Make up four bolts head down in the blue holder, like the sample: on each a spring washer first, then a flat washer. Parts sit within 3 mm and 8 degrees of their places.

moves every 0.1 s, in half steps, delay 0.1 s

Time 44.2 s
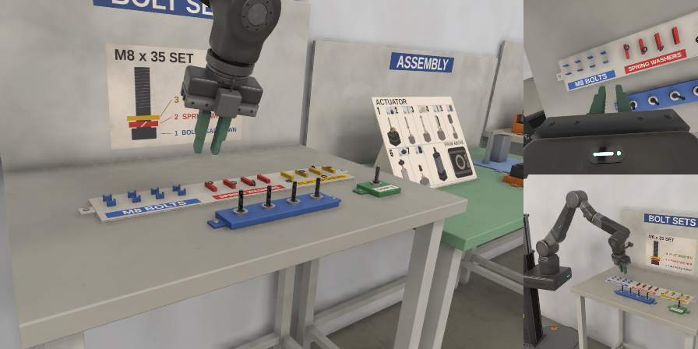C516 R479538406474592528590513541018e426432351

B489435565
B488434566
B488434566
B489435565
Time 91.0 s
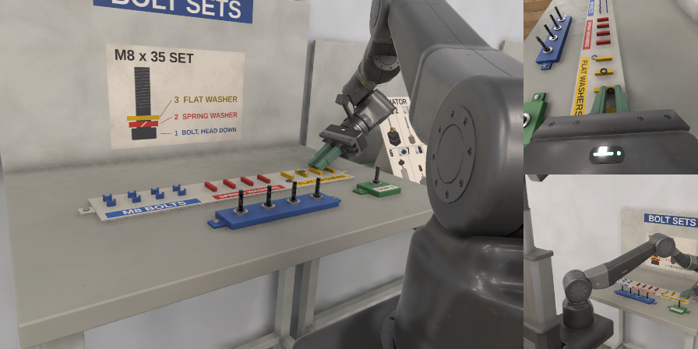C516 R535560472432557455445500584015e558477420

hold
hold
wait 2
R497498496
hold
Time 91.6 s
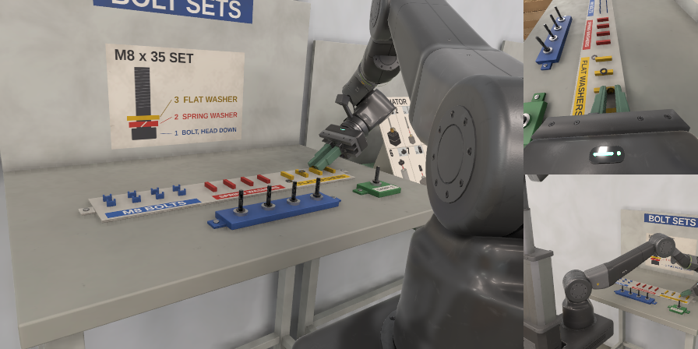C516 R535560472432557455445500583015e558477420

hold
R504484502508498497500
R510468503514494494500
R513454498523492487500
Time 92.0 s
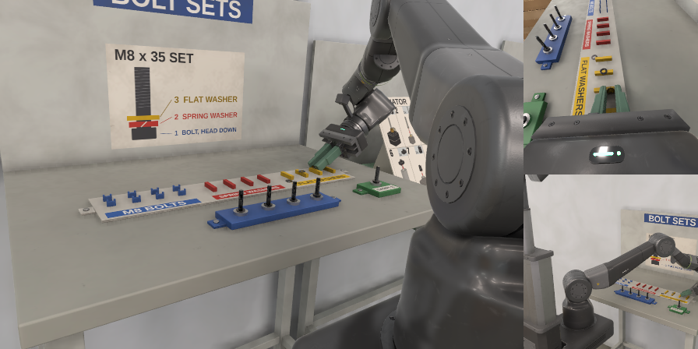C516 R535559472432558456445499583015e558475420

R509452487528490485500
R496460464532488483500
R483476442532486483500
R477486427530486482500
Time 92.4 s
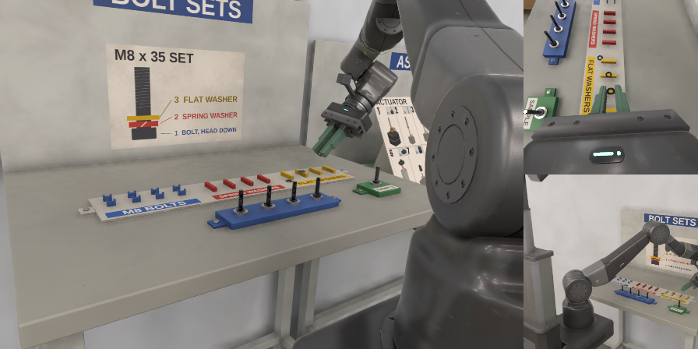C516 R537550469442573464438489578015e554458412

R477490423528486481500
R477492423528484481500
R474492424526484480500
R473490423527484478500
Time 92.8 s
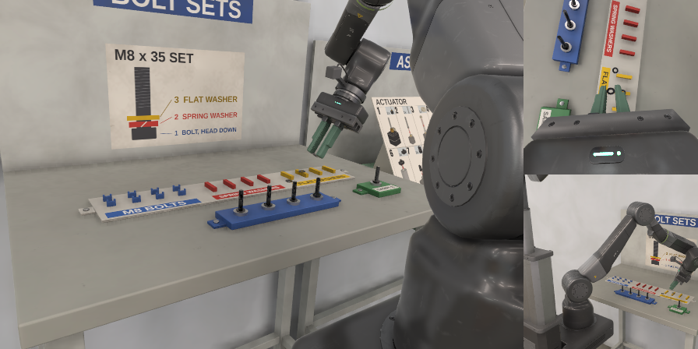C516 R532548456454585475429482569015e547438395

R475490422525484477500
R475490422525482479500
R474492424523482478500
R474492424524484476500
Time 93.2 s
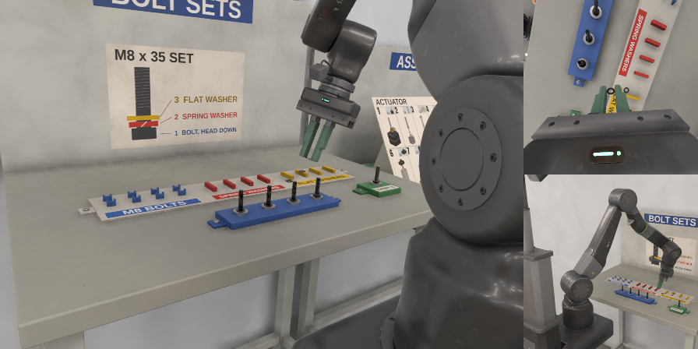C516 R527547439471595489419482555015e539424377

R474492424524482476500
R475494426521482477500
R478498434519484476500
R484506449516486479500
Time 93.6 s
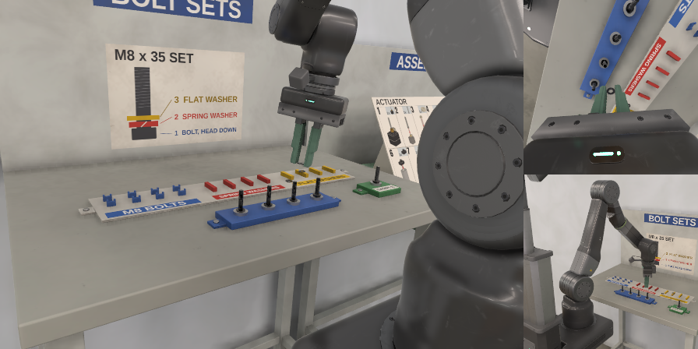C516 R521545423489599503409488540015e534416359

R490516463514488482500
R495518479508492489500
R497516492505494494500
R501510498
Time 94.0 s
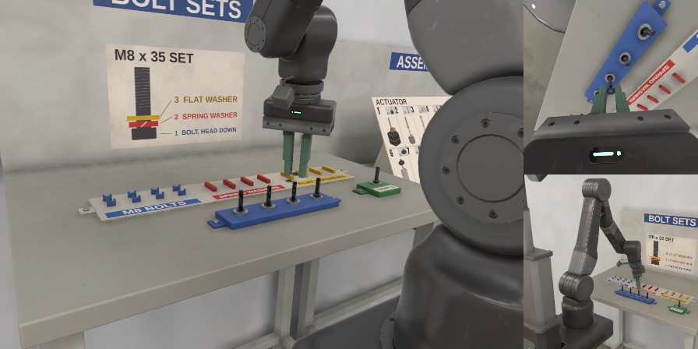C516 R518548412503599515405499530015e529414353

R501502498501500498500
hold
hold
hold
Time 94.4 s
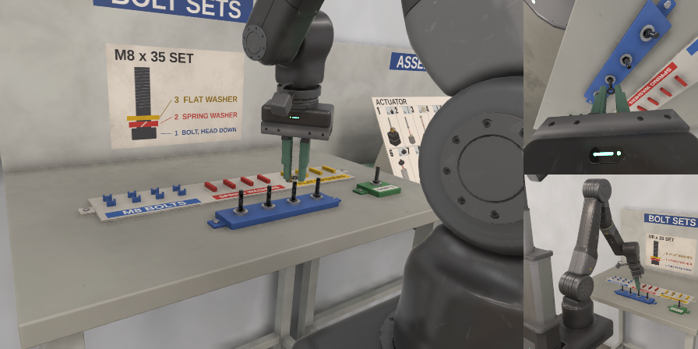C516 R518549412505599516404500529015e528415353

hold
R502500501
hold
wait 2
R503504499
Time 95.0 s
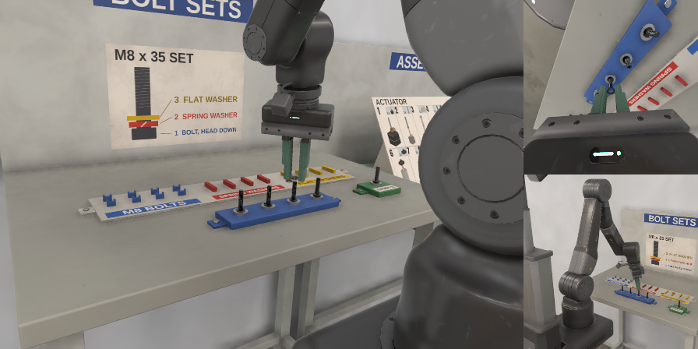C516 R518549412505599516404500529015e528415354

R503508499
R501512498
R498516499
R501526498
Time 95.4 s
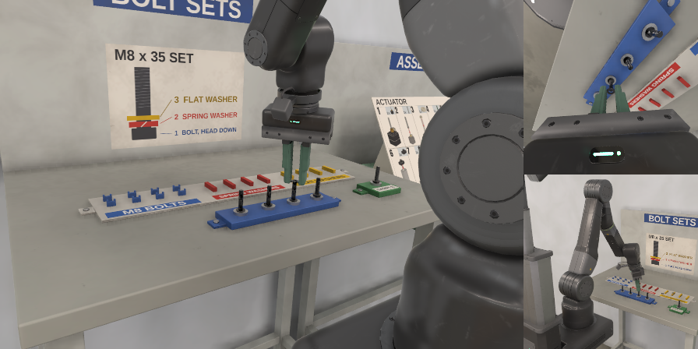C516 R518551412505599516404500529015e528415355

R502540496
R501540498
R501536498498500499510
R503528499497500501506
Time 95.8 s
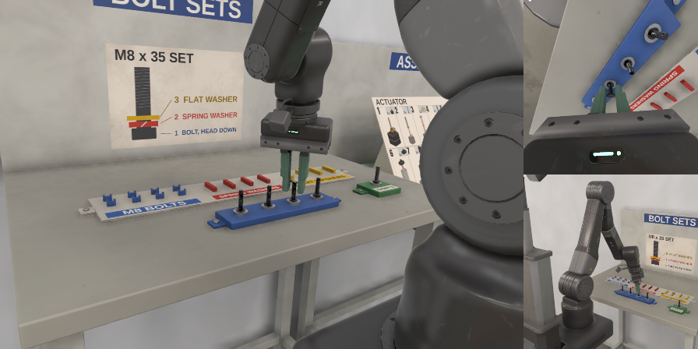C516 R518555413505598517404500529016e525417358

R504520497497500501500
hold
hold
hold
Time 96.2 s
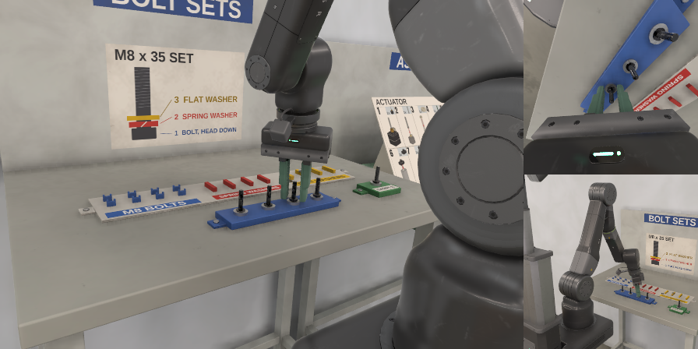C516 R518559412505599516404500528022e524419361

hold
hold
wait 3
R498482499498494499503
R500460500496488498500
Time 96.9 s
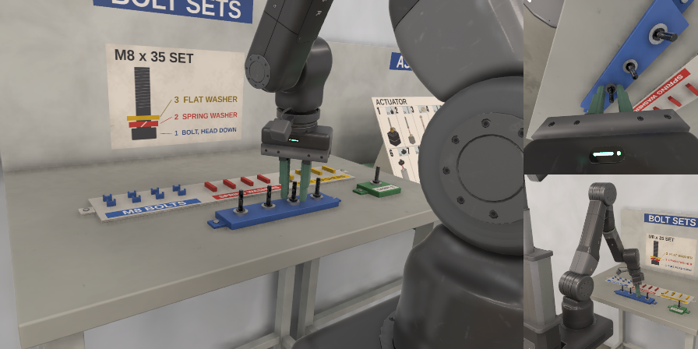C516 R518558412505599516404500529022e524419361

R503442511494480499500
R508438529492474498500
R512462558492470498500
R516494583492470498500
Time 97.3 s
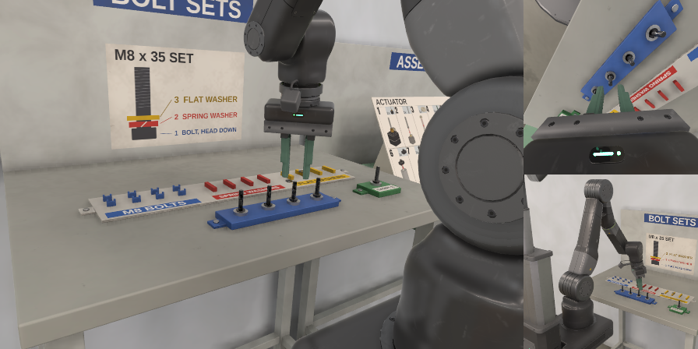C516 R519547415504599513401502515025e530415355

R518512595494472499500
R518514595494472499500
R517512592494472499500
R517512592494472499500
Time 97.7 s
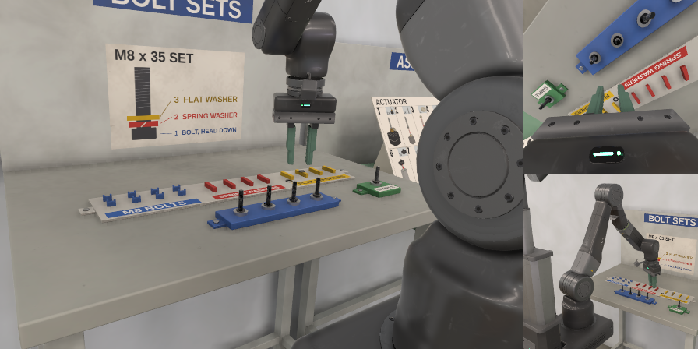C516 R522548435502600508400503492025e530421369

R518512591493472501500
R517514588495474502500
R515520571496476500500
R512524551497478501500
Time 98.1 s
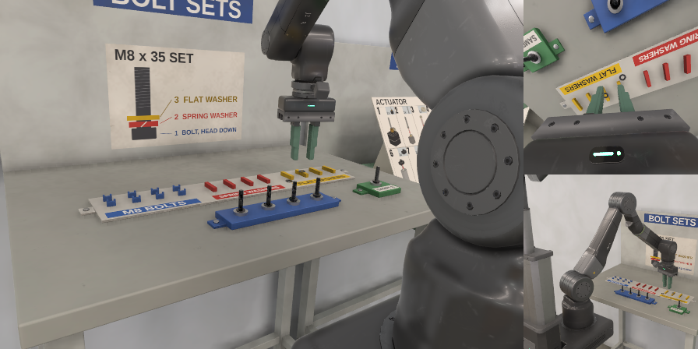C516 R526551456500600502404501472025e530431385

R506522528497486501500
R502518510500492500500
hold
hold
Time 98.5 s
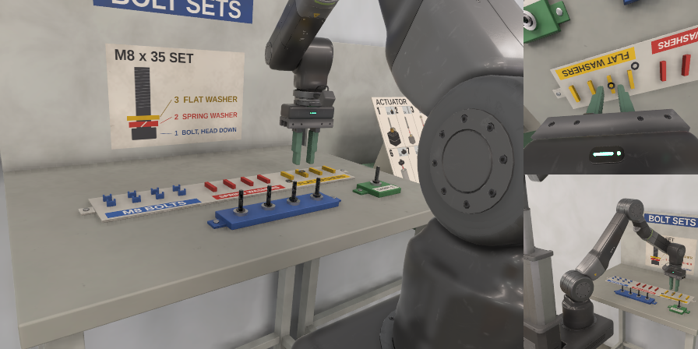C516 R527556463500600500408500460025e530438392

R499498497500500500500
hold
R501502498
R499510497
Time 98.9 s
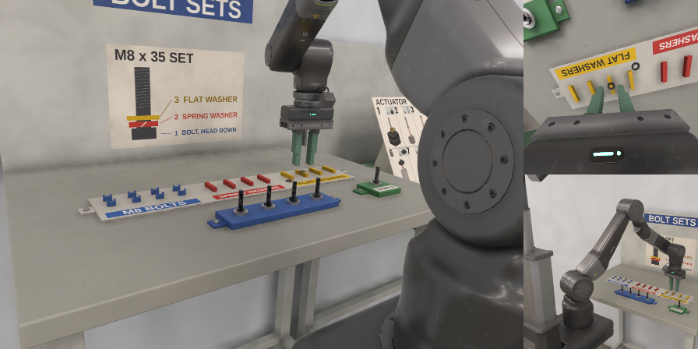C516 R527556463500600500408500460025e530438392

R499518497
R499518497
R499514497
hold
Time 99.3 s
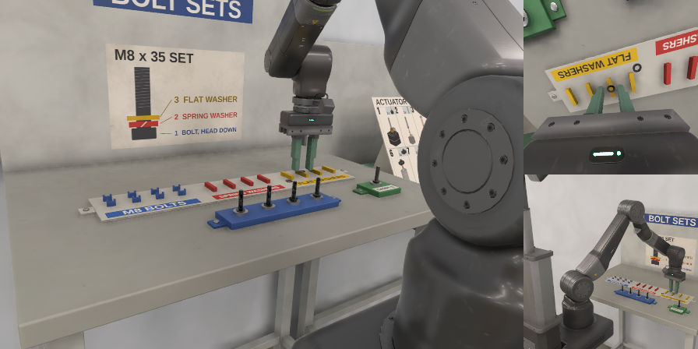C516 R527559463500600500408500460025e530439394

hold
R501498498500500500475
hold
hold
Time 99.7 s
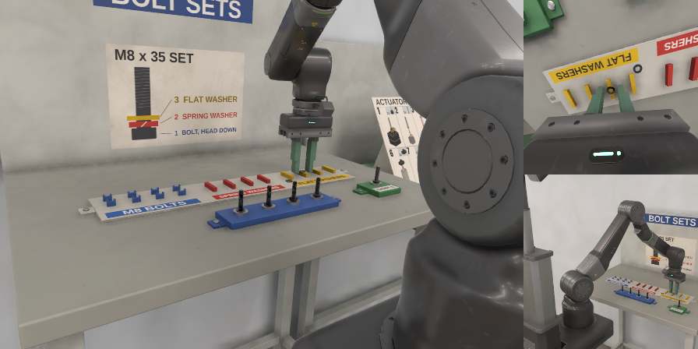C516 R527561463500600500408500460025e530440394

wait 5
R499498497
hold
hold
R499498497
hold
R499494497
R499478497500502500500
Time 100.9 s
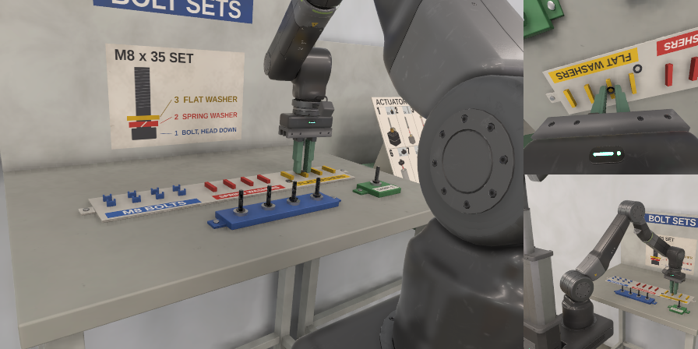C516 R527561463500600500408500460015e530440394

R497458492500506500500
R490446468500512500500
R478448439500514500500
R469462416500514500500
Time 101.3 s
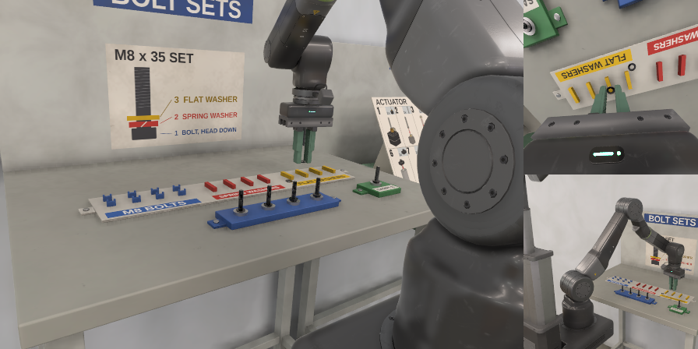C516 R526553461500600500406500465015e530435389

R467480404500514500500
R464490400500514500500
R464490400500514500500
R465488398499514502500
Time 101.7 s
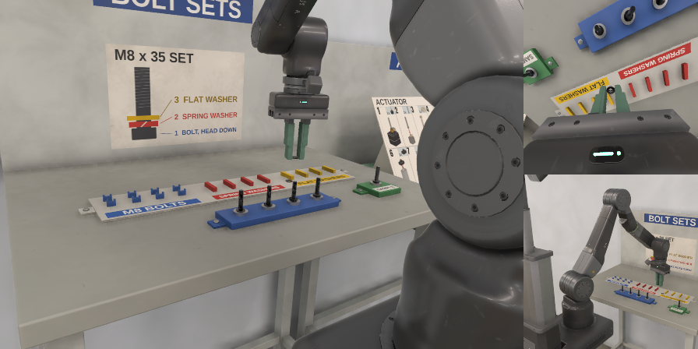C516 R519548441500600500403500475015e528425375

R465488398499512502500
R466490401500512500500
R468492406498514499500
R474502421497512501500
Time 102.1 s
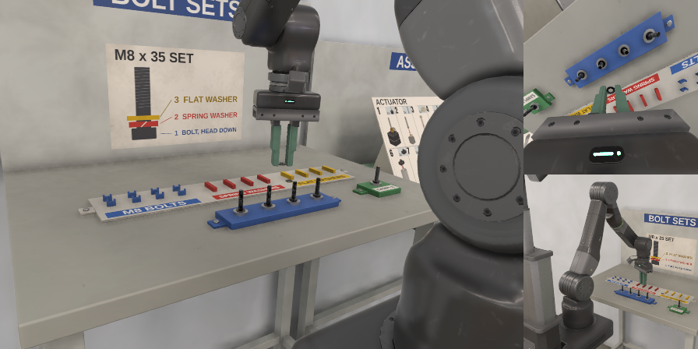C516 R511546419500600501401500485015e527417360

R480512440499510502500
R487518464500508500500
R495518484500506500500
R498512495
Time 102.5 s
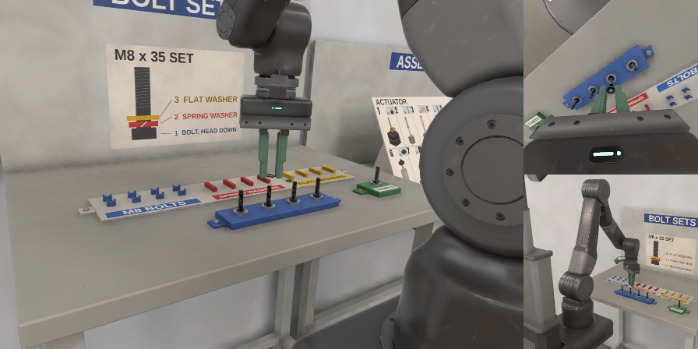C516 R507548406500600500400500493015e526415353

R501504498
hold
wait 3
R502500501
hold
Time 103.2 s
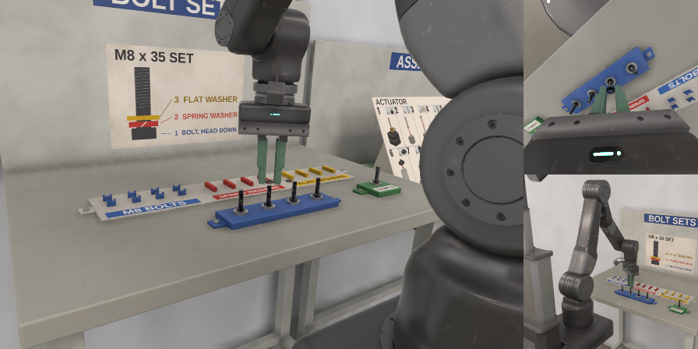C516 R506550405500600500400500494015e525416354

hold
R500498500
hold
hold
R501504498
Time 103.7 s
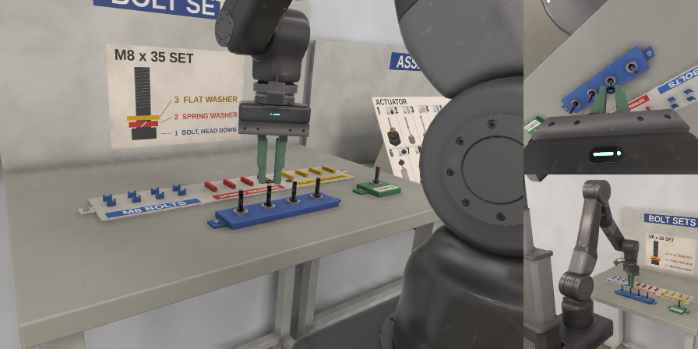C516 R506550406500600500400500494015e525416354

R501508498
R501512498
R501516498
R501526498
